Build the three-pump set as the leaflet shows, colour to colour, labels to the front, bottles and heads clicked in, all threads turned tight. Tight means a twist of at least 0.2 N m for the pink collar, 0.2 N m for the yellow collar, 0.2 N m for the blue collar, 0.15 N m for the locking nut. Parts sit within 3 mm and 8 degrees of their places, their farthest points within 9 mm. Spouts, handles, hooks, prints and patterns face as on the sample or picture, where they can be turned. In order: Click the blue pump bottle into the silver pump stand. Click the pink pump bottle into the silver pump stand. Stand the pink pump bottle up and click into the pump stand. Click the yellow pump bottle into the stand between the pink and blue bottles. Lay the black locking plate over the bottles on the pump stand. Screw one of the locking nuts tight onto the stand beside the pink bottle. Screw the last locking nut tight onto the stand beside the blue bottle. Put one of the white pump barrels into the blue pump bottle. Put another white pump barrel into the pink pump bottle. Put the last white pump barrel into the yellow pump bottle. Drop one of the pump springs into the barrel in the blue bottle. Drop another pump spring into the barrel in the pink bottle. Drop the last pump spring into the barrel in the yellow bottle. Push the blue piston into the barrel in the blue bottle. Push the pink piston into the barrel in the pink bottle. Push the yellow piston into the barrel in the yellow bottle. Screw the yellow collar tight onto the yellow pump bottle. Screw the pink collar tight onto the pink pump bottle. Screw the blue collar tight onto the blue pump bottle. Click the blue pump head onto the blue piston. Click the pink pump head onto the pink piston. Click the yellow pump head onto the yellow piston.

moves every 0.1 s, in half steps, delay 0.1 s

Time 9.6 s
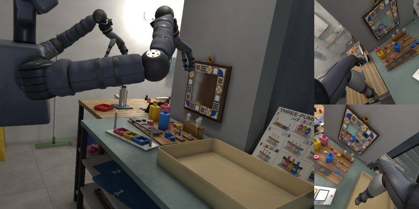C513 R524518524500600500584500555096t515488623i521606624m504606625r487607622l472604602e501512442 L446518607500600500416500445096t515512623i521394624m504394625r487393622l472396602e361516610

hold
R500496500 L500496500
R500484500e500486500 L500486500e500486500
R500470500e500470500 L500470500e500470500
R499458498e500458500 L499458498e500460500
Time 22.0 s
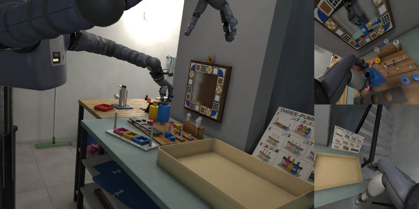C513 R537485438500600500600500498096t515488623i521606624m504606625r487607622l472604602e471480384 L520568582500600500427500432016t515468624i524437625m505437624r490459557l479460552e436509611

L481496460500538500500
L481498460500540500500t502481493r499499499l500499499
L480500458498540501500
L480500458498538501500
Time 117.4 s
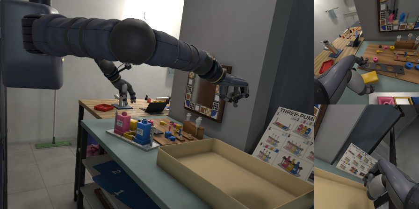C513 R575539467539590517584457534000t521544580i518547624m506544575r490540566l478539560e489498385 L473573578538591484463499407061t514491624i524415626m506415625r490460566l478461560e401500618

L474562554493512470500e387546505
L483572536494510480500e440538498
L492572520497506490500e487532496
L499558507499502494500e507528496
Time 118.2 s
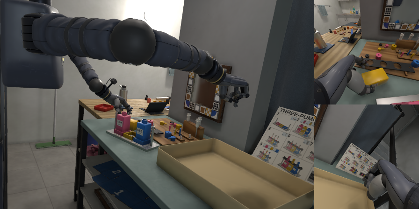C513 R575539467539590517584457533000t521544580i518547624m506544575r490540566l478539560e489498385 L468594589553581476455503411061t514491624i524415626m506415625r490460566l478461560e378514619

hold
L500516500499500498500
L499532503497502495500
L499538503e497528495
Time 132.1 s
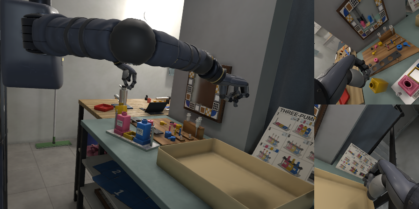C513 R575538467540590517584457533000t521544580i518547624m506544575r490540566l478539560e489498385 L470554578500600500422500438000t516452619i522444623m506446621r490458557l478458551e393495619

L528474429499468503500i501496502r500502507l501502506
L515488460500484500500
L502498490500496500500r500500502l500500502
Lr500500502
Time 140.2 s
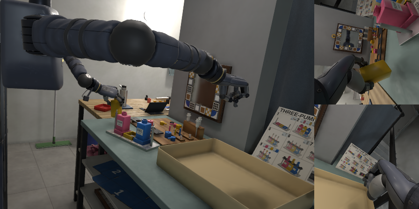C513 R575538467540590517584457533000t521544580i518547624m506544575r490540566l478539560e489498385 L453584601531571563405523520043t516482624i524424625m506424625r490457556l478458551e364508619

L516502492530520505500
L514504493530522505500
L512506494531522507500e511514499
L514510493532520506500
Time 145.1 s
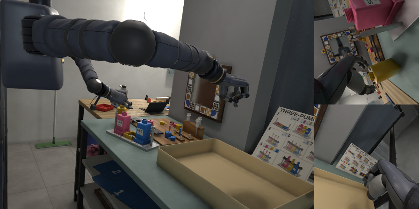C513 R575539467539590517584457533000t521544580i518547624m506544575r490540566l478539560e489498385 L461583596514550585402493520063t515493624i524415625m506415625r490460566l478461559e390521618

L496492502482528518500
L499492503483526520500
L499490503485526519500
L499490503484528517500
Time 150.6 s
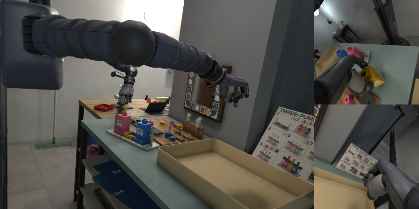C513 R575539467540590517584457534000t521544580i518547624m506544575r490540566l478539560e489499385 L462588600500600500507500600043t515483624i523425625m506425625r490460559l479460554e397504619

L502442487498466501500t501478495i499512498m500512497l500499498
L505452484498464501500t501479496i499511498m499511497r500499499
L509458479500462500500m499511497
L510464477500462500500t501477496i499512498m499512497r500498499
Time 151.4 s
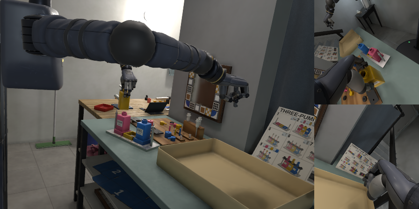C513 R575539467539590517584457533000t521544580i518547624m506544575r490540566l478539560e489499385 L465566593500600500457500590044t515484624i524425625m506425625r490457556l478458551e382496620

L513476464499462498500m499514496
L515478463499462498500
L515480463500462500500
L514480461500462500500
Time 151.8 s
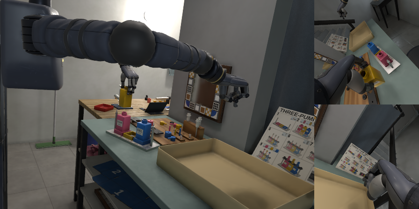C513 R575539467539590517584457533000t521544580i518547624m506544575r490540566l478539560e489499385 L468561585500600500434500575044t515484624i524425625m507425625r490457556l478458551e378494620

L515482460500462500500e508474498
L515484460498462501500e519476497
L515484460498462501500t502473494e521478498
L515486460500462500500
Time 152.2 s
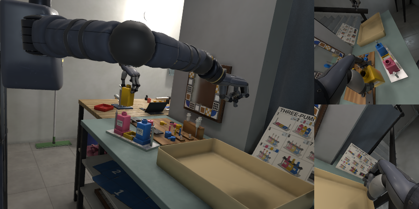C513 R575538467540590517584457533000t521544580i518547624m506544575r490540566l478539560e489499385 L471557576500600500414500550044t515484624i524425625m506425625r490457556l478458551e380490620

L515486460500462500500
L514488459500462500500
L516488458500460500500t502474494i498512498m500513496
L516492458500460500500
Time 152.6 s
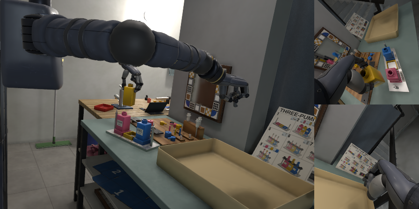C513 R575539467539590517584457533000t521544580i518547624m506544575r490540566l478539560e489498385 L474554568500600500404500528044t515484624i524425625m506425625r490457556l478458551e388486619

L517494459500462500500t502475495
L517496459500462500500
L516500458500462500500e576482474
L516504458499462498500e580484467
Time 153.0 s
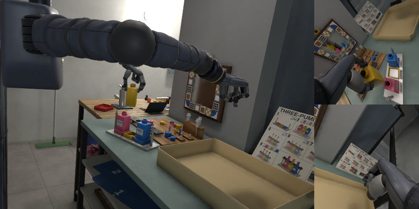C513 R575539467540590517584457533000t521544580i518547624m506544575r490540566l478539560e489498385 L478552558500600500400500496044t515484624i523425625m507425625r490457556l478458551e401483616

L514510459500462500500
L514516461500462500500
L514524466500462500500t502474494
L512530471500462500500
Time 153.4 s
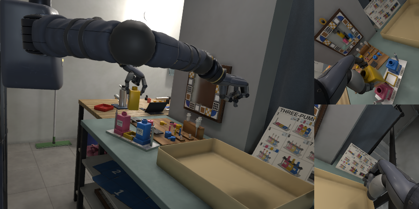C513 R575538467540590517584457533000t521544580i518547624m506544575r490540566l478539560e489498385 L481555549500600500405500468044t515484624i523425625m507425625r490457556l478458551e419482608

L509534477500462500500e565518457
L507540483500462500500t503472493i499513497e557522461
L502546487500462500500i499514497m499514496e549530465
L501554493500464500500e542538469
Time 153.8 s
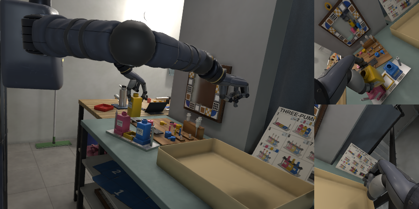C513 R575539467540590517584457533000t521544580i518547624m506544575r490540566l478539560e489499385 L484562544500600500418500442044t515484624i523425625m507425625r490457556l478458551e433486599

L501564497500466500500t502473494e537546472
L500564500500474500500e528546476
L500550500e517532484
L500530500500496500500t502474494i499513497m500513496e505520497
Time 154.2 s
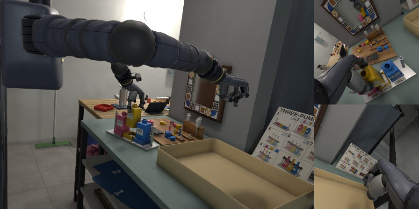C513 R575538467540590517584457533000t521544580i518547624m506544575r490540566l478539560e489499385 L484574543500600500433500425044t515484624i524425625m506425625r490457556l478458551e441495593

L498512501e503510496
Lt501475495i499512498m499512497
L500500500
hold
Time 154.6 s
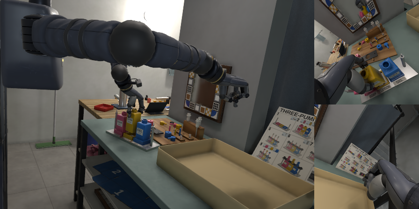C513 R575539467540590517584457533000t521544580i518547624m506544575r490540566l478539560e489499385 L484579543500600500436500423044t515484624i524425625m506425626r490457556l478458551e442498592

Lt502476495m500512496
hold
L499504498502498499500
L500516496504496500500t502474494
L503522496504496500500
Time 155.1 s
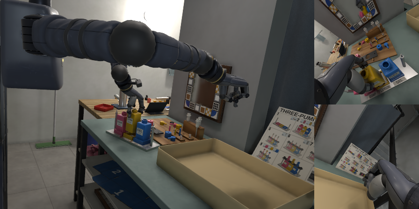C513 R575538467540590517584457533000t521544580i518547624m506544575r490540566l478539560e489499385 L484580543500600501436500423044t515484624i524425625m507425625r490457556l478458551e442498592

L502520499
L500516500
L500516500
L498516501
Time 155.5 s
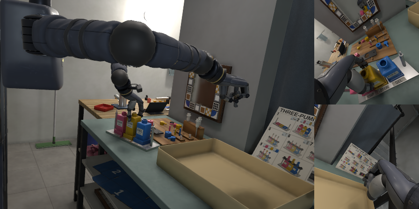C513 R575539467539590517584457533000t521544580i518547624m506544575r490540566l478539560e489499385 L484584542500600503438502422044t515484624i524425625m507425625r490457556l478458551e444502590

L498516501
L500516500
L500516500
L499518498t502474494i498513497m499513496
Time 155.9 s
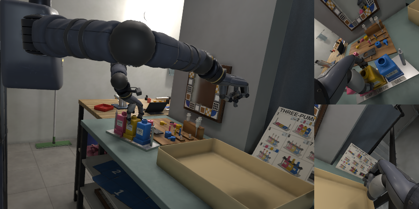C513 R575538467540590517584457533000t521544580i518547624m506544575r490540566l478539560e489499385 L484588542500600503438502422044t515484624i524425625m507425625r490457556l478458551e444504589

L498526501t503473494i498514497m499514496
L498526501t503471493i499515497m499515496e503512494
L498526501t504468492i499516497m500516496e505506493
Lt504465490i499518496m500517495e503512494
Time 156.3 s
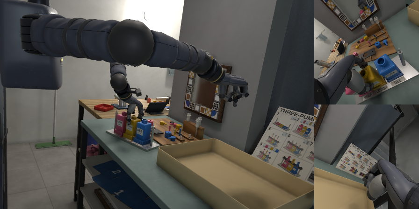C513 R575538467540590517584457533000t521544580i518547624m506544575r490540566l478539560e489498385 L484588542501600503438503422043t514484624i523426625m506425625r490457556l478458551e445505589

hold
L499524498499500503500
L498518496t504467491i498517496
L498510496
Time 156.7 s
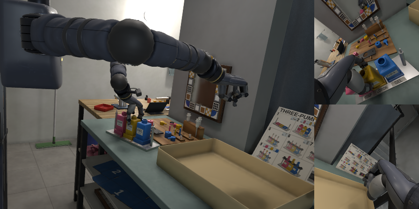C513 R574538467540590517584457533000t521544580i518547624m506544575r490540566l478539560e489498385 L484588543501600503438503421043t513483624i524426625m507425625r490457556l478458551e445504589

L499502498t504469492i498516496m499517495
L499494498t504470493i499516497m499516496
L498492496t504471493i499515497m499515496
L498492496t503472494
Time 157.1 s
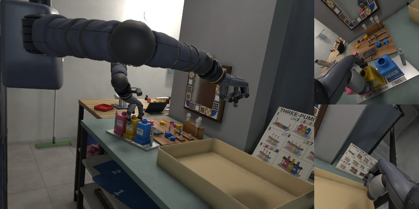C513 R575539467539590517584457533000t521544580i518547624m506544575r490540566l478539560e489498385 L484588543500600502438502421043t514483624i523425625m506425625r490457556l478458551e444504589

Lt503474494i499514497m500514495
Lt503476495i499513497m500514496
Lt502477495m500513496
Lt501488498i499506499m499507498
Lt499500500i499500500m499500500
Lt500501500i500499500m500499500
Lt500503500i500498500m500498500
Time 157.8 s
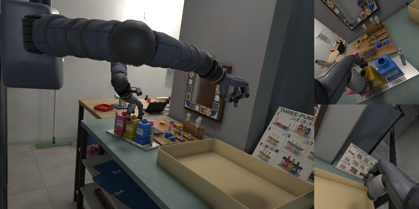C513 R575539467539590517584457533000t521544580i518547624m506544575r490540566l478539560e489498385 L484588543500600502438502421047t513485624i523423626m506422626r490457556l478458551e444504589

Lt500503500i500497500m500497500
Lt501506500i500494500m500495499r500501502l500501501
Lt501504500r500503503l501503503
Lt501501500i500498500m500499500r500502506l500501504
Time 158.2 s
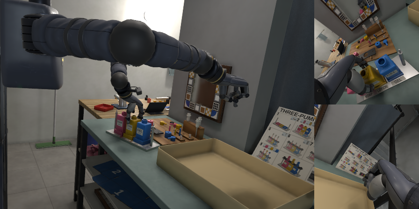C513 R575538467540590517584457533000t521544580i518547624m506544575r490540566l478539560e489498385 L484587542500600502438502422054t514488624i523419626m506419626r490457556l478458551e444504589

L501494502r500501504l500501503
L501480502i500501500m500501500l500499504
Re501500502 L498456501r500500502l501501504e496468505
L498434501l501501504e493452508
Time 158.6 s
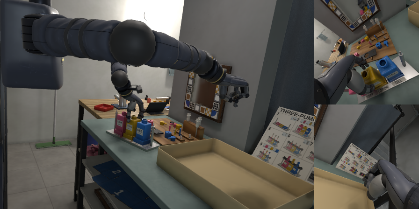C513 R575539467539590517584457533000t521544580i518547624m506544575r490540566l478539560e489498385 L484585542500600502438502421057t515489624i524417626m506418626r490460561l478460556e444502589

L506436520498506501500r500500502
L517460554496510500500r500500502
L527492583496514500500r500500502
L531520594497516499500r500500502
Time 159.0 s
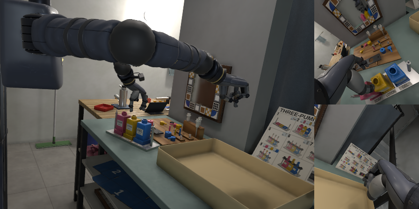C513 R575539467539590517584457533000t521544580i518547624m506544575r490540566l478539560e489498385 L487573550500600501434500425056t515489624i524417626m506418625r491460564l479461560e439494595

L531536594500516500500e448510543
L531542590500516500500e455512535
L531546585500516500500e464512526
L528550584499514498500
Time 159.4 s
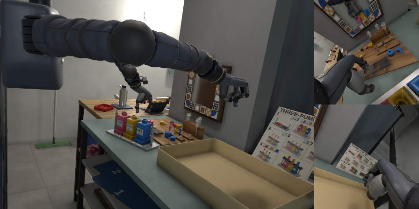C513 R575538467540590517584457533000t521544580i518547624m506544575r490540566l478539560e489498385 L494581570499600500425499433056t515489624i524417626m506418625r491460566l479461560e427495605

L525554577499514498500
L521558566502512499500
L513554543502508499500e489542506
L507542517e491540505
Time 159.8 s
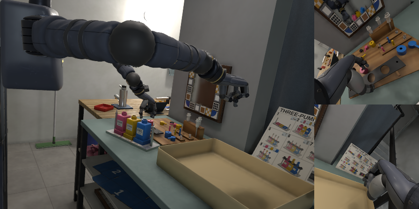C513 R575538467540590517584457533000t521544580i518547624m506544575r490540566l478539560e489499385 L499593585499600500419500441056t515489624i524417626m506418625r491460566l479461560e422500609

L502526504
L499512498
hold
hold
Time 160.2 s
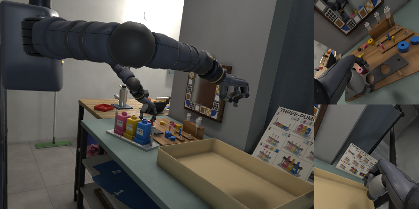C513 R575539467539590517584457533000t521544580i518547624m506544575r490540566l478539560e489499385 L500598586500600500419500441056t515489624i524417626m506418625r491460566l479461560e421506609

hold
L501518497
L503534496
L501536497
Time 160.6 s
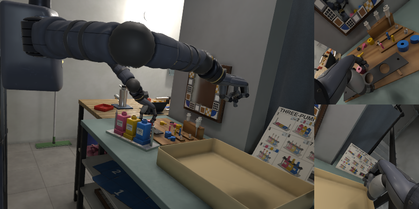C513 R575538467540590517584457533000t521544580i518547624m506544575r490540566l478539560e489499385 L499600586500600500419500441056t515489624i524417626m506418625r491460566l479461560e422507609

L499526498
L500514500
hold
L500500500
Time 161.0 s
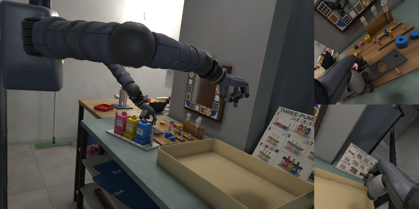C513 R575539467539590517584457533000t521544580i518547624m506544575r490540566l478539560e489499385 L500605586500600500419500441056t515489624i524417626m506418625r491460566l479461560e423511608

hold
Lt500495500i500504500m500504500
Li500510500m500505500
Lt500495500i500505500m500505500
Lt500496500i500505500m500505500
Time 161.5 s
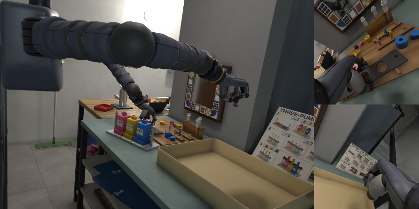C513 R575539467539590517584457533000t521544580i518547624m506544575r490540566l478539560e489499385 L500605586500600500419500441048t515486624i524423626m506422625r491460566l479461560e423511608

Lt501498500i500502500m500501500
Lt501493499i500505499m500503499r499500498l500500499
Lt501487498i499506498m500504498r500500497l501500497
Lt501487498i499507498m500505498r500500497
Lt501486498i499508499m500506499r500500497l501500497
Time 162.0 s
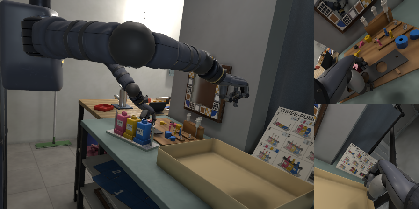C513 R575539467539590517584457533000t521544580i518547624m506544575r490540566l478539560e489499385 L500605586500600500419500441045t515484624i524424625m506424625r490460564l479461558e423511608

Lr500500497l500500497
L500498500r500500497
L500492500r500500497l500500498
L500484500r500499497l500499498
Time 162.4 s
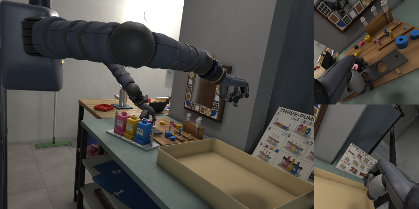C513 R575539467539590517584457533000t521544580i518547624m506544575r490540566l478539560e489499385 L500605586500600500419500441045t515484624i524424625m506424625r490460560l479461555e423511608

L500482500
L500482500
Lr499499499l500499499
L500496500
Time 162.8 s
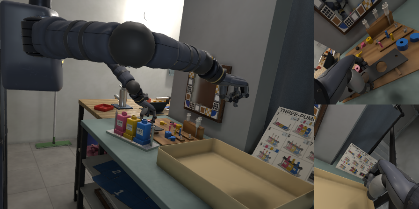C513 R575539467539590517584457533000t521544580i518547624m506544575r490540566l478539560e489499385 L500602586500600500419500441045t515484624i524424625m506424625r491459558l479460553e422509608

hold
Lr500499499l500499499
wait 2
L499480498500498500500e499480503
L498458496
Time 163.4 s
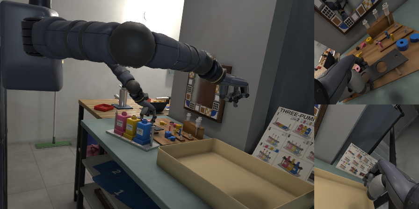C513 R575539467539590517584457533000t521544580i518547624m506544575r490540566l478539560e489499385 L500601586500600500419500441045t515484624i524424625m506424625r490458556l478458551e422509608

L495434487500494500500
L491418471500490500500
L484422448500486500500e507458496
L477434426499486503500e522462486
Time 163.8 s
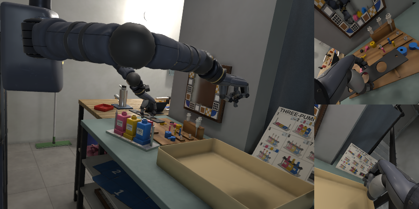C513 R575538467539590517584457533000t521544580i518547624m506544575r490540566l478539560e489500385 L499588583501600500422500438045t515484624i524424625m506424625r490458556l478458551e421502610

L476450411499486503500e535478477
L472462404501486502500e548486466
L473468401500486500500e552490461
L471472402500486500500e558494452
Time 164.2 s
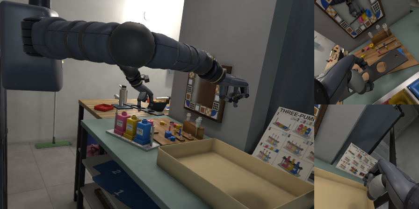C513 R575539467539590517584457533000t521544580i518547624m506544575r490540566l478539560e489499385 L494577568500600500428500431045t515484624i524424625m506424625r490458556l478458551e428496605

L471478407500488500500e558498447
L475484418500490500500
L484500443
L490510469
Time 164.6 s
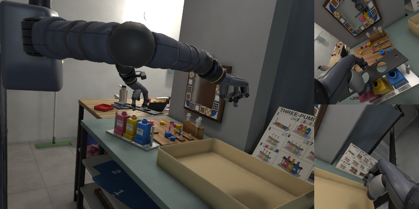C513 R575538467540590517584457533000t521544580i518547624m506544575r490540566l478539560e489499385 L488571545501600500436501423045t515484624i524424625m506424625r490458556l478458551e439496595

L495510487
hold
hold
hold
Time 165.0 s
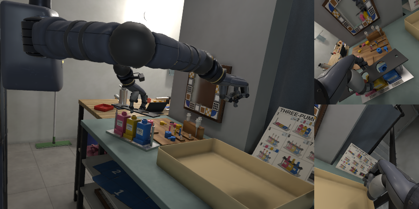C513 R575539467539590517584457533000t521544580i518547624m506544575r490540566l478539560e489499385 L486573541501600500436500423045t515484624i524424625m506424625r490458556l478458551e442498592

L502516499502500504500
L504534498504500507500
L504536498t500487498r500499499
L503526501501500502500
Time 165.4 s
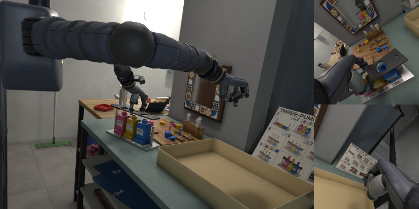C513 R575538467540590517584457533000t521544580i518547624m506544575r490540566l478539560e489499385 L486577540498600501436500423045t515484624i524424625m506424625r490458556l478458551e444500590

L498520501e504508495
L497518499e504504495
L499516498
L500514500
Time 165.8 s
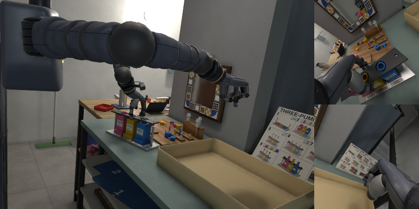C513 R575539467540590517584457533000t521544580i518547624m506544575r490540566l478539560e489499385 L487582540497600502436499423045t514484624i524424625m506424625r490457556l478458551e445502589

L500510500
hold
hold
hold
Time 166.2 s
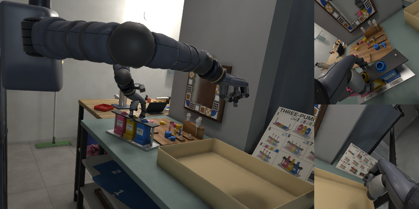C513 R575538467540590517584457533000t521544580i518547624m506544575r490540566l478539560e489499385 L487583541497600502436500423045t514484624i524424625m506424625r490457556l478458551e445503589

Lt501490499i500506499m500505499
Lt500497500i500502500m500502500
Lt500501500i500499500m500499500
Lt500502500i500498500m500498500
Lt500503500i500497500m500497500
Lt500504500i500496500m500496500
Li500495500m500495500r500502504l501502502
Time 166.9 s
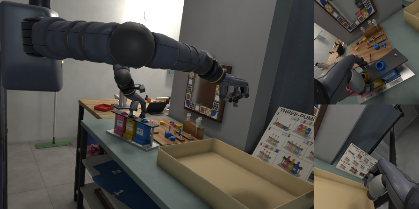C513 R575539467539590517584457533000t521544580i518547624m506544575r490540566l478539560e489499385 L487584540497600502436499423049t514486624i524422625m507422625r490457556l478458551e445503589

Lr500501504l501503503
Lt501501500r500502507l500502505
hold
L500496500r500500504l500500503
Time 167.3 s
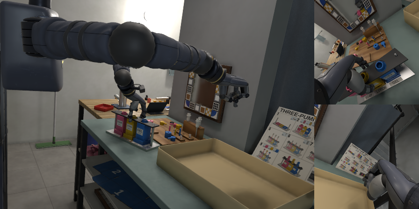C513 R575539467539590517584457533000t521544580i518547624m506544575r490540566l478539560e489499385 L487584540497600502436499423057t514489624i524417625m507417625r490459560l479461554e445503589

L500484500r500500502
L498470501r500500502l501500502
L498460501498500496500r500500502
L500460500497500495500l500500502
